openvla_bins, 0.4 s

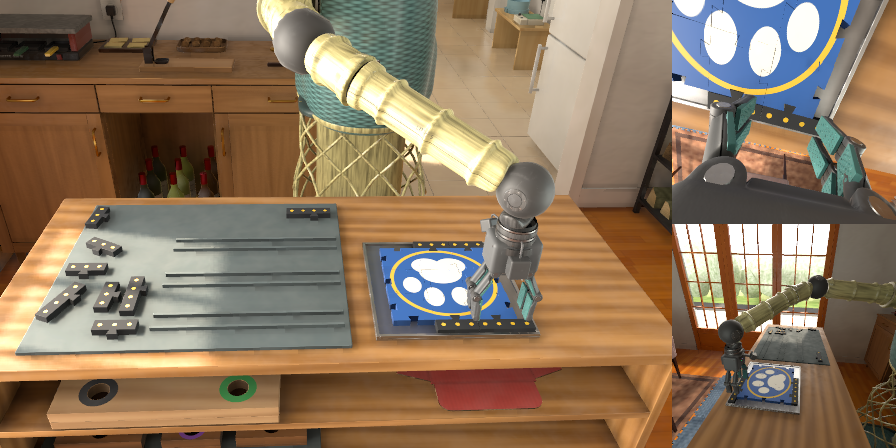R 286 143 1040, -2 84 53, 100 0 4, 78. Base. Camera 725, 2 -84 -53

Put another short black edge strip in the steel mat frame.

84 111 121 127 153 144 187 128 128 128
